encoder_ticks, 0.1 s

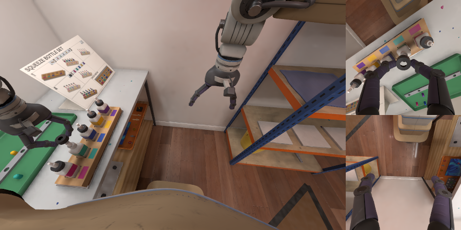R joints 121 5 -103 84 -84 31 77, 398 -100 1070, 0 0 -100, 0 100 0, 126, tips 0 -74 146, 0 74 147. L joints 134 -16 109 141 55 22 117, 231 410 1020, 0 -1 -100, -88 47 -1, 27, tips 0 23 146, 0 -21 146. Torso joints 516. Base. Camera 95 9 1379, 61 7 -79, 11 -99 0
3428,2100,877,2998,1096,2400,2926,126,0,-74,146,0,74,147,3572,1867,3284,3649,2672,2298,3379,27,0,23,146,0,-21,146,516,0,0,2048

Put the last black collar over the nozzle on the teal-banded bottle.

3427,2100,877,2998,1096,2400,2926,126,0,-74,146,0,74,147,3544,1882,3297,3655,2672,2256,3372,13,0,10,141,0,-2,139,516,0,0,2048
